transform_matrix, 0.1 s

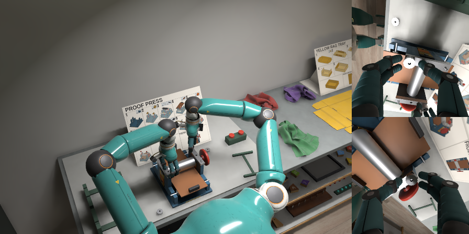R 472 -186 165, 1 0 -100, 76 -65 1, 33, tips 0 -25 145, 12 25 146, -12 25 146. L 405 -19 163, -1 0 -100, 100 8 -1, 34, tips 0 26 145, 12 -25 146, -12 -25 146. Base. Camera -372 443 1177, 65 -42 -63, -54 -84 0
right matrix: 0.651 0.759 0.013 0.472 0.759 -0.651 -0.002 -0.186 0.007 0.011 -1.000 0.165; gripper: 0.033; thumb: 0.000 -0.025 0.145; index: 0.012 0.025 0.146; middle: -0.012 0.025 0.146
left matrix: -0.076 0.997 -0.005 0.405 0.997 0.076 -0.002 -0.019 -0.002 -0.005 -1.000 0.163; gripper: 0.034; thumb: 0.000 0.026 0.145; index: 0.012 -0.025 0.146; middle: -0.012 -0.025 0.146
base: 0.000 0.000 0.000

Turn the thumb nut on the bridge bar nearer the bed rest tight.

right matrix: 0.191 0.981 0.013 0.472 0.982 -0.191 -0.004 -0.187 -0.001 0.014 -1.000 0.164; thumb: 0.000 -0.026 0.145
left matrix: -0.558 0.830 -0.004 0.404 0.830 0.558 0.001 -0.017 0.004 -0.003 -1.000 0.163; index: 0.012 -0.024 0.146; middle: -0.012 -0.026 0.146
base: 0.000 0.000 0.001
